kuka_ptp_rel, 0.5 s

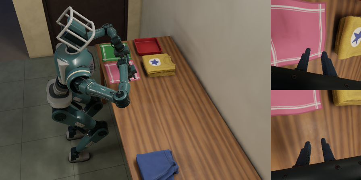R joints 105 52 -91 130 -96 77 -12, 406 -128 132, 38 20 -91, 92 1 39, 27. L joints 85 30 -70 122 -107 108 163, 413 83 131, 38 2 -93, 90 -23 36, 29. Torso joints 255. Base. Camera 15 -1431 1384, 22 67 -71, 96 -26 5

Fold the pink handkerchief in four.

R: PTP_REL {A1 1.50, A2 -7.60, A3 0.72, A4 -0.88, A5 5.59, A6 6.27, A7 23.62}
R: GRIP(31.1)
L: PTP_REL {A1 3.11, A2 3.67, A3 -2.92, A4 -9.29, A5 6.08, A6 -5.68, A7 -25.89}
L: GRIP(32.2)
SET_torso({t1 -0.9})
